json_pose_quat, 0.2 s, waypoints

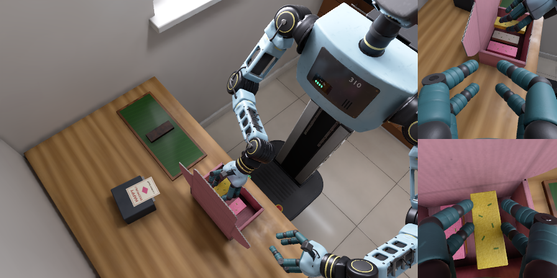R 519 -37 95, 63 -9 -77, -13 -99 0, 35, tips 19 -26 131, 19 26 131, -19 27 131, -19 -27 132. L 513 217 196, 24 -73 -64, -95 -31 0, 23, tips 19 20 131, 19 -19 131, -19 -19 131, -19 20 131. Base. Camera 776 160 1079, -32 -33 -89, -77 64 4
{"right": {"position": [0.519, -0.037, 0.095], "rotation": [0.025, 0.940, -0.063, 0.335], "gripper": 0.035, "thumb": [0.019, -0.026, 0.131], "index": [0.019, 0.026, 0.131], "middle": [-0.019, 0.027, 0.131], "ring": [-0.019, -0.027, 0.132]}, "left": {"position": [0.513, 0.217, 0.196], "rotation": [0.249, 0.735, -0.531, 0.341], "gripper": 0.023, "thumb": [0.019, 0.020, 0.131], "index": [0.019, -0.019, 0.131], "middle": [-0.019, -0.019, 0.131], "ring": [-0.019, 0.020, 0.131]}, "base": [0.000, 0.000, 0.000]}

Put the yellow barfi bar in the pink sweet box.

{"right": {"position": [0.521, -0.034, 0.050], "rotation": [0.020, 0.940, -0.061, 0.335], "gripper": 0.038, "thumb": [0.019, -0.028, 0.131], "index": [0.019, 0.028, 0.131], "middle": [-0.019, 0.013, 0.128], "ring": [-0.019, -0.013, 0.127]}, "left": {"thumb": [0.019, 0.019, 0.131], "index": [0.019, -0.020, 0.131], "middle": [-0.019, -0.020, 0.131]}}
